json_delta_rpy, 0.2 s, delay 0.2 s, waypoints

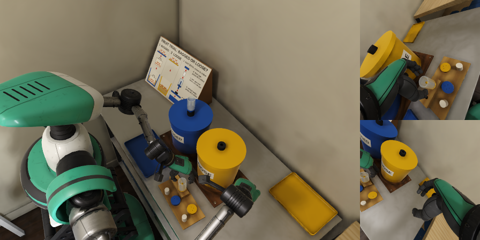R 469 -383 1085, -4 -2 -100, 86 50 -4, 44, tips 15 17 124, 24 76 125, 7 76 125, -10 40 66, -21 39 59. L 392 -154 902, -2 1 -100, -89 45 2, 48, tips 15 -15 124, 24 -78 125, 6 -78 126, -10 -41 66, -22 -39 60. Base. Camera 154 -632 1898, 28 59 -76, 90 -43 0

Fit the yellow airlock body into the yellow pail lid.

{"right": {"position": {"x": 0.2, "y": 0.4, "z": 0.2}, "thumb": {"thumb_x": 0.1, "thumb_y": 0.7, "thumb_z": 0.0}, "index": {"index_x": 0.0, "index_y": -0.2, "index_z": 0.0}, "middle": {"middle_x": -0.1, "middle_y": -0.7, "middle_z": 0.2}, "ring": {"ring_x": 0.0, "ring_y": 0.1, "ring_z": -0.5}, "little": {"little_x": 0.6, "little_y": 0.3, "little_z": -0.7}}, "left": {"position": {"x": -0.6, "y": -0.2, "z": -27.8}, "rotation": {"roll": -0.4, "pitch": -0.6, "yaw": 0.0}, "grip": 0.49, "thumb": {"thumb_x": 0.0, "thumb_y": 0.2, "thumb_z": 0.1}, "index": {"index_x": -0.1, "index_y": 0.5, "index_z": -0.1}, "ring": {"ring_x": 0.0, "ring_y": -0.1, "ring_z": 0.1}, "little": {"little_x": 0.3, "little_y": 0.0, "little_z": 0.0}}, "base": {"forward": 0.0, "left": 0.2, "turn_left": 0.0}}
